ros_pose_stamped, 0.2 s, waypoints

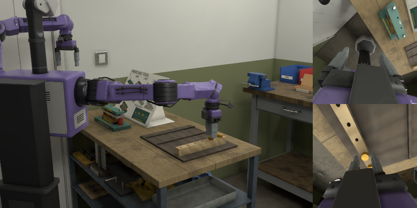R 319 -687 72, 0 0 -100, 85 53 0, 37. L 460 90 361, 0 0 -100, 0 -100 0, 94. Base. Camera -1212 -800 621, 94 23 -26, 23 -97 -1
right_pose: {position: {x: 0.3189, y: -0.6867, z: 0.0724}, orientation: {x: 0.484, y: 0.875, z: -0.002, w: 0.000}}
right_gripper: {position: 0.0367}
left_pose: {position: {x: 0.4604, y: 0.0898, z: 0.3612}, orientation: {x: -1.000, y: 0.000, z: 0.000, w: 0.000}}
left_gripper: {position: 0.0940}
base: {forward: 0.0000, left: 0.0000, turn_left: 0.000}

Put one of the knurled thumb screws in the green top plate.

right_pose: {position: {x: 0.3195, y: -0.6867, z: 0.0587}, orientation: {x: 0.483, y: 0.875, z: -0.002, w: 0.001}}
left_pose: {position: {x: 0.4607, y: 0.0897, z: 0.3611}, orientation: {x: -1.000, y: 0.000, z: 0.000, w: 0.000}}
base: {forward: 0.0001, left: 0.0000, turn_left: 0.000}
